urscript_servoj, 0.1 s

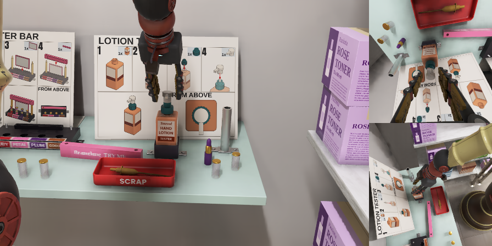R joints 7 14 25 91 10 18 -14, 744 -71 181, 52 -1 -86, 2 100 0, 46. Torso joints 267. Camera -195 -224 487, 92 10 -38, 12 -99 2
servoj([0.1206, 0.2474, 0.4434, 1.5966, 0.1679, 0.3106, -0.2506])
rq_move(165)
set_torso([0.267])

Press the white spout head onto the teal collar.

servoj([0.1209, 0.2473, 0.4439, 1.5967, 0.1696, 0.3108, -0.2525])
